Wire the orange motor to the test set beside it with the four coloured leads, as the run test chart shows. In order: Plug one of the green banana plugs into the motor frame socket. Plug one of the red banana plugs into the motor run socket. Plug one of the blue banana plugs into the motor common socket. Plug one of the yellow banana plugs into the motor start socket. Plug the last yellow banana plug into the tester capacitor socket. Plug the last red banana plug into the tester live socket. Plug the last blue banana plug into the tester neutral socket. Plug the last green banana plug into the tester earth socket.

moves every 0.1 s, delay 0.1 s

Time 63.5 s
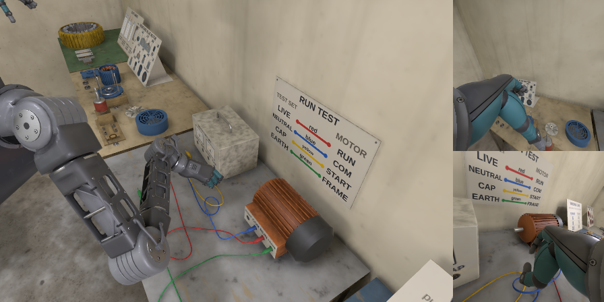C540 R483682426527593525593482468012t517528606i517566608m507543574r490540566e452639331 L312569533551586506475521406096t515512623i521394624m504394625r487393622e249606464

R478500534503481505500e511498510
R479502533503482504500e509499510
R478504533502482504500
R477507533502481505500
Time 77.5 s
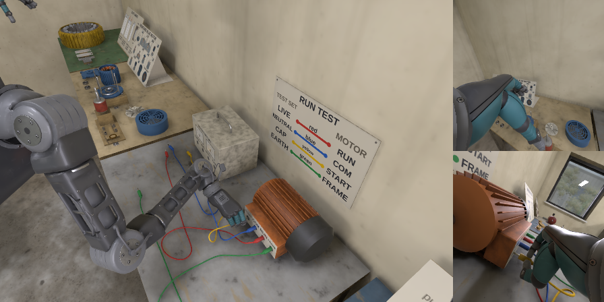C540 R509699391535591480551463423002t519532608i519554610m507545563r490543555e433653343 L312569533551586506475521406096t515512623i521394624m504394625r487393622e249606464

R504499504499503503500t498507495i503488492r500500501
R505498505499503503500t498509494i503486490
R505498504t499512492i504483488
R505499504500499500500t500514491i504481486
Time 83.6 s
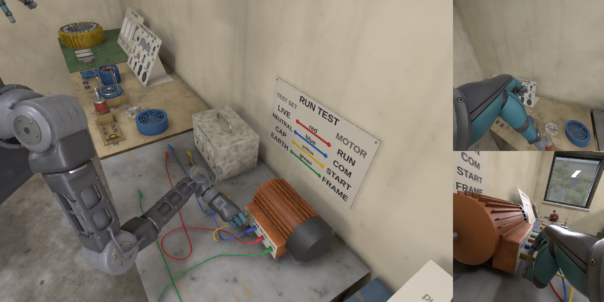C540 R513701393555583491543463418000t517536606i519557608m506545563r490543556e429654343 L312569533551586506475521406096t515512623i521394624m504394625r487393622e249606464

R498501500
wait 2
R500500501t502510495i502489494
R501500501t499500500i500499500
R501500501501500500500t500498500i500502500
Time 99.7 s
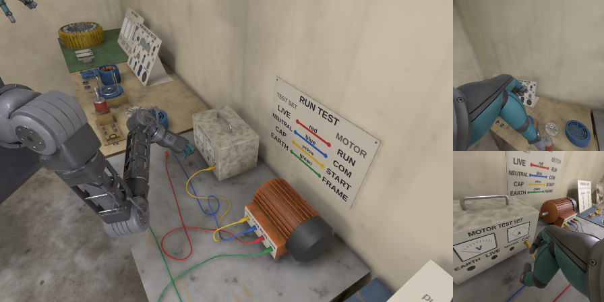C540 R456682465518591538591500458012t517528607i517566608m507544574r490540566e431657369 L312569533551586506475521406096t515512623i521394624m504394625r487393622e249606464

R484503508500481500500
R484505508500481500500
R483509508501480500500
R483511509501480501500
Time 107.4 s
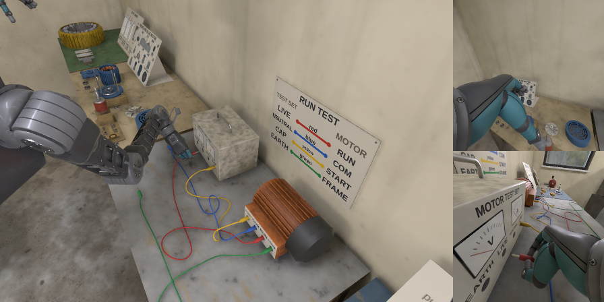C540 R461701480541590517539499408002t518534606i519556608m507545563r490543556e420649407 L312569533551586506475521406096t515512623i521394624m504394625r487393622e249606464

hold
hold
R504499502500499500500
R507498504
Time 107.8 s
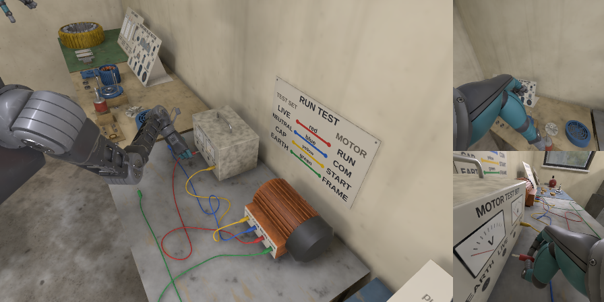C540 R460701480541590517539500408002t518534606i519556608m507545563r490543556e420649407 L312569533551586506475521406096t515512623i521394624m504394625r487393622e249606464

R509498505
R509499505
R508500504
R507500503
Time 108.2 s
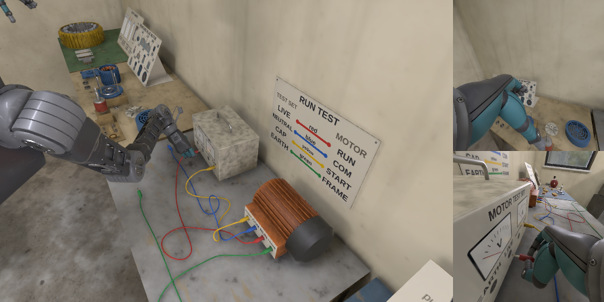C540 R464701481541590517540500408002t518534606i519556608m507545563r490543556e421648409 L312569533551586506475521406096t515512623i521394624m504394625r487393622e249606464

hold
R501500501
hold
hold
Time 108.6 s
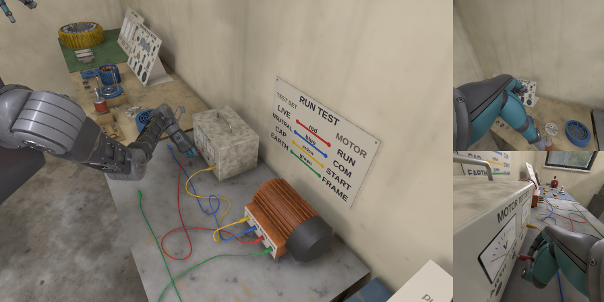C540 R465701482541590517540500408002t518534606i519556608m507545563r490543556e422647410 L312569533551586506475521406096t515512623i521394624m504394625r487393622e249606464

hold
R503499502500499501500t501506497i501494496
R505499503t501510495i502490494m500500501r500500501
R507499504t501511494i502489494
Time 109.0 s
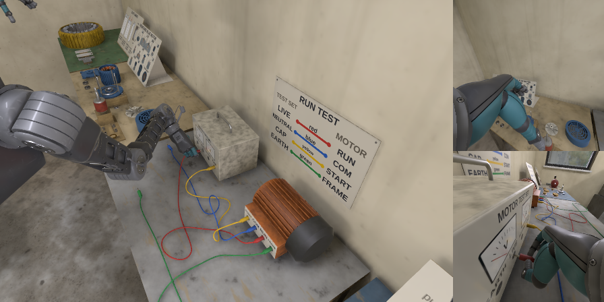C540 R466701483540590518541500409002t518534606i519556608m507545563r490543556e422646410 L312569533551586506475521406096t515512623i521394624m504394625r487393622e249606464

R508499505t502514493i503487493
R509497506500500500500t503515492i503485491
R509497506t503517490i504483489m500500499r500500499
R509497506500501501500t503519488i504481487
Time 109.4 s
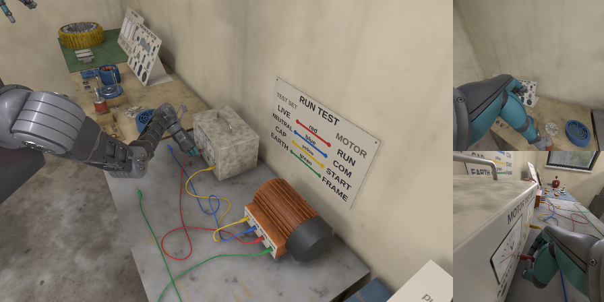C540 R467701483539590517541500409001t517535606i518556608m507545563r490543556e423646412 L312569533551586506475521406096t515512623i521394624m504394625r487393622e249606464

R510496507t504521487i505480485
R511496507
R511496507501499498500
hold
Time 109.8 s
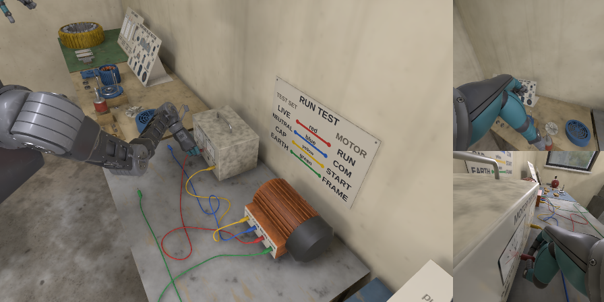C540 R468701484538591516540500408000t516536605i518557608m507545563r490543555e424644413 L312569532551586506475521406096t515512623i521394624m504394625r487393622e249606464

hold
hold
R503498503
R500499500500500500500
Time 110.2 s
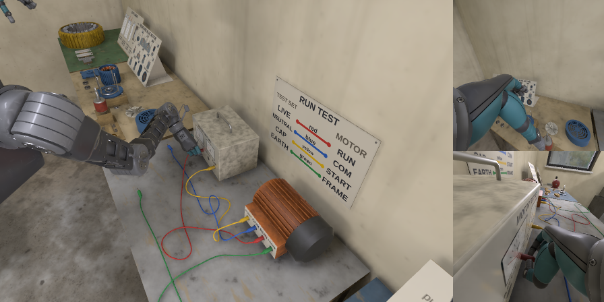C540 R469701484539591517541499409000t516536605i518557608m507545563r490543555e424644413 L312569532551586506475521406096t515512623i521394624m504394625r487393622e249606464

R499500499
R498500499
hold
Rt504517490i504483489
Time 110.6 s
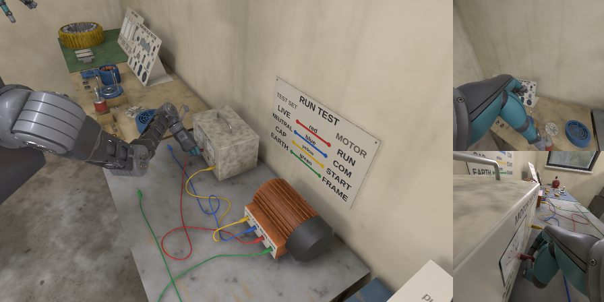C540 R469701484539590517541500409000t517535606i518556608m507545563r490543555e423645412 L312569533551586506475521406096t515512623i521394624m504394625r487393622e249606464

hold
Rt503519488i504481487
Rt502515491i503485490
R500500501t501505497i501494497
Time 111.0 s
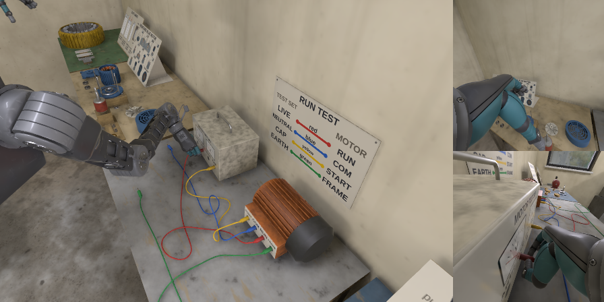C540 R468701484539591517541499409001t518535606i519556608m507545563r490543555e423645412 L312569533551586506475521406096t515512623i521394624m504394625r487393622e249606464

R502500501t500499500i500501500
R502499501t500496501i499503500
Rt500494501i499505499
R500498500t500491501i499509499m500499505r500498504
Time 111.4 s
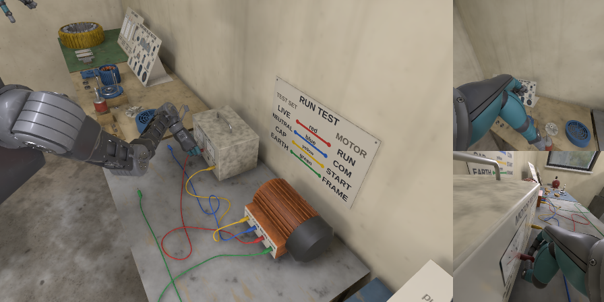C540 R469701484539591517541500409005t518532606i518559608m507545563r490543555e424645413 L312569533551586506475521406096t515512623i521394624m504394625r487393622e249606464

R498495499t500496500m500499506r500499505
R495490498500499500500i500504500m500500506r500500506
R493485497500498500500t500502499m500500506r500499506
R489476496500494500500i500499500m500500505
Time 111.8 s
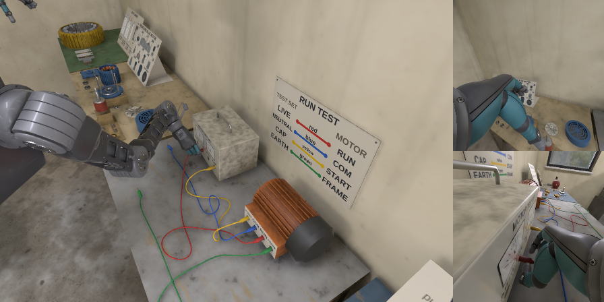C540 R468698484539591517541500409014t517527607i518567608m507544569r490542561e423645412 L312569533551586506475521406096t515512623i521394624m504394625r487393622e249606464

R485470495500490500500m500499504r500499503
R485472497500486500500e504511480
R487479499499483500500r500500501e508509480
R491486500499481500500
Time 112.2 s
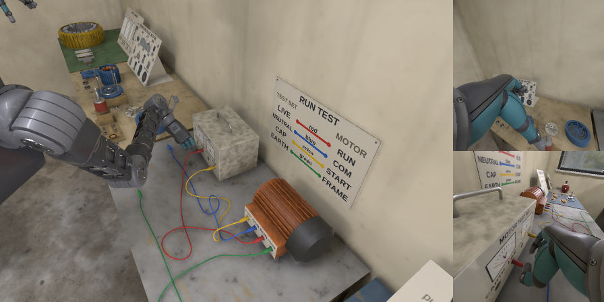C540 R462687483535591523555500416012t517528606i518566608m507543574r490541565e423650405 L312569533551586506475521406096t515512623i521394624m504394625r487393622e249606464

R492490501500481499500
R492493501500481500500
R492494502500481500500
R493495502500481500500
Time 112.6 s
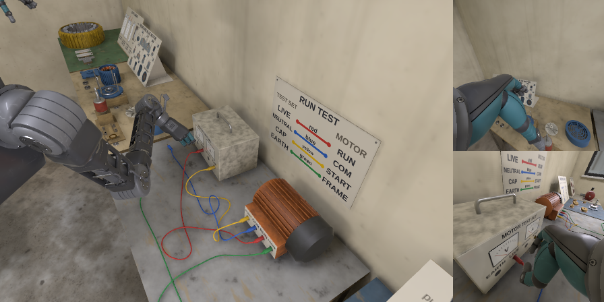C540 R458683484528591532575500434012t517528606i518566608m507543574r490541566e427653397 L312569533551586506475521406096t515512623i521394624m504394625r487393622e249606464

R493497502500481500500
R492498502500481500500
R493498502501481500500
R493498502501481500500e516501482
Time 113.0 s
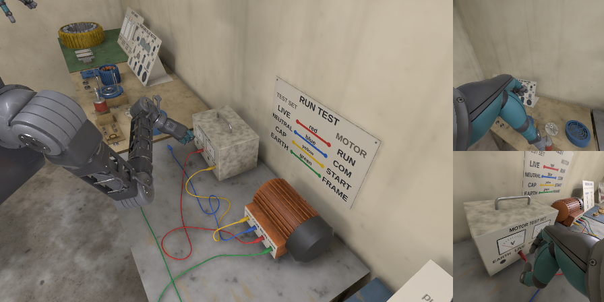C540 R454682485517591539592500460012t517528606i518566608m507543574r490541566e431655387 L312569533551586506475521406096t515512623i521394624m504394625r487393622e249606464

R493499502500481500500e517499483
R493500502500481500500
R493500503500481500500
R493502502500481500500
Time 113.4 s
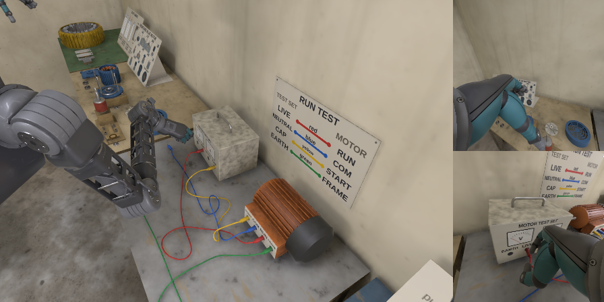C540 R451681486508591542598500483012t517528606i518566608m507543574r490541566e436654382 L312569533551586506475521406096t515512623i521394624m504394625r487393622e249606464

R494503502500482500500
R493506502501482500500
R493508503501481500500
R493510503500481500500e518494486
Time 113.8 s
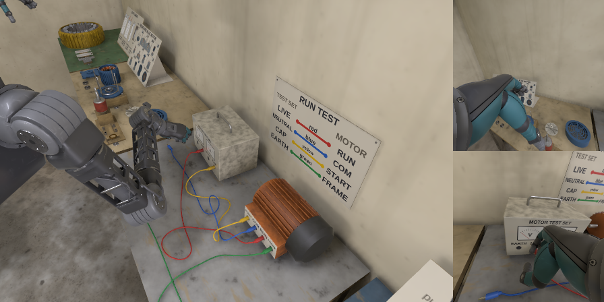C540 R448683487497590543600500509012t517528606i518566608m507543574r490541566e442654376 L312569533551586506475521406096t515512623i521394624m504394625r487393622e249606464

R494511503500481500500e519493488
R494514503500481500500e517493489
R493517502500481501500e515493490
R493519502500483501500e513493492
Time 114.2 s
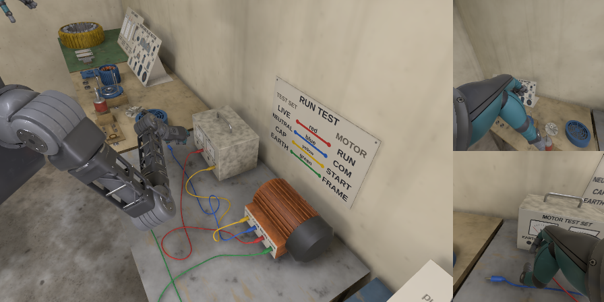C540 R445688488485591540594500535012t517528606i518566608m507543574r490541566e448651371 L312569533551586506475521406096t515512623i521394624m504394625r487393622e249606464

R495517503501485500500
R496514502501489500500
R497511501500492500500
R498507501500495500500
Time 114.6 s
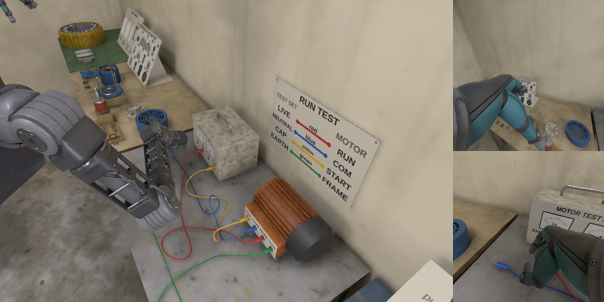C540 R442696489477590536585500553012t517528606i518566608m507543574r490541566e453648369 L312569533551586506475521406096t515512623i521394624m504394625r487393622e249606464

hold
hold
hold
R494504509
R488509519
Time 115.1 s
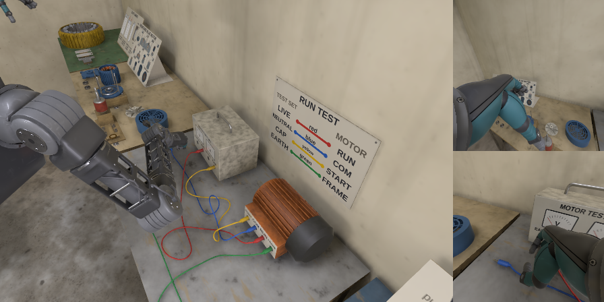C540 R442696489476590536584500555012t517528606i518566608m507543574r490541566e453649370 L312569533551586506475521406096t515512623i521394624m504394625r487393622e249606464

R482515526
R483519526
R488521519500500501500
R492520512
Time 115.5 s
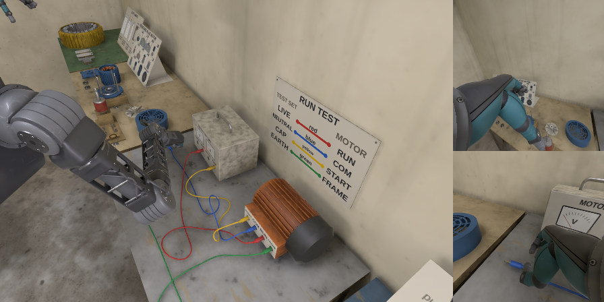C540 R436703499476590536583500555012t517528606i518566608m507543574r490541566e445652379 L312569533551586506475521406096t515512623i521394624m504394625r487393622e249606464

R497518505
R499515501
R500511500
R500507500e502499501
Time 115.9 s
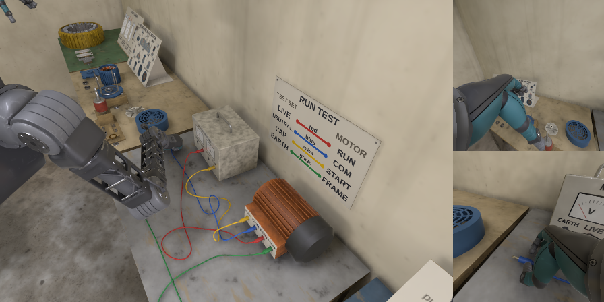C540 R434709501475590536583501555012t517528606i518566608m507543574r490541566e443652381 L312569533551586506475521406096t515512623i521394624m504394625r487393622e249606464

R500504500
hold
hold
hold
